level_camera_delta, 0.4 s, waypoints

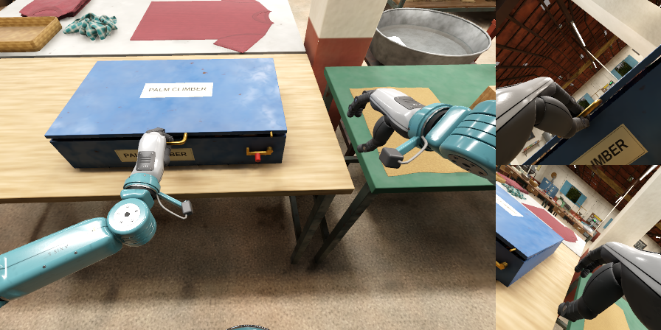R 220 337 351, -13 92 36, -8 -37 93, 60, tips 15 9 124, 21 84 125, 4 84 125. L -193 426 400, -2 58 82, 2 82 -58, 0, tips 16 -42 123, 21 -49 125, 7 -44 122. Base. Head 0 52. Camera 548, 0 79 61, 100 0 0

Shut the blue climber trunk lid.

R500499499500500500501t500500500m500500500 L500510497499500500500t506464479i496531481m499506495 B500500500
